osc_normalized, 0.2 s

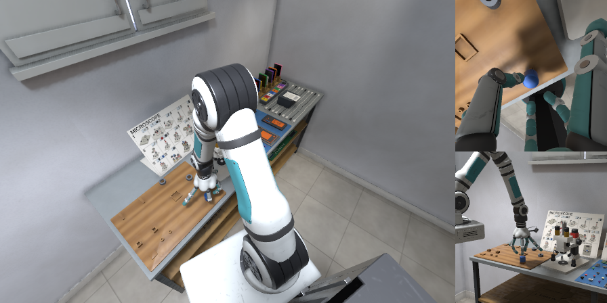R 456 17 90, 1 0 -100, -91 -41 -1, 50, tips 0 -33 147, 112 -36 130, 19 27 147, -19 26 147, -113 -36 129. Base. Camera 11 150 904, 58 -31 -75, -48 -88 0

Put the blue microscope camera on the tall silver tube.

[0.011, 0.002, -0.087, 0.005, 0.013, 0.000, 0.37, 0.000, 0.000, 0.000, 0.000, 0.000, 0.000, 0.000, 0.000, 0.000, 0.000, 0.000, 0.000, 0.000, 0.000, 0.000, 0.000, 0.000, 0.000]
